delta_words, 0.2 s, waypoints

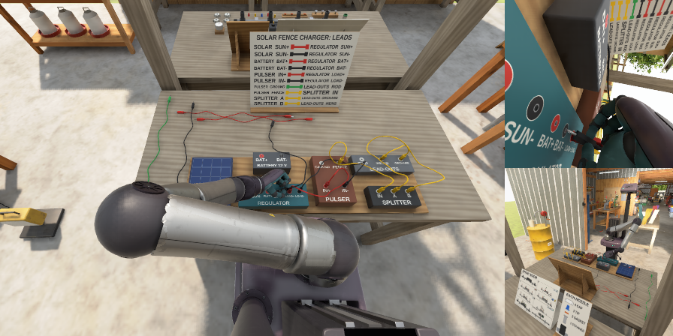R 131 713 289, 77 57 -28, 34 0 94, 1, tips 17 35 106, 19 55 109, 7 45 63, -10 43 56, -22 42 51. Base. Head 0 62. Camera 1642, 0 88 47, 100 0 0

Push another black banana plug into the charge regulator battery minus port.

R left 1 down 2 tipaway 0 close 1t502520488i507475475m500499501r500500500l500500500 B500500500
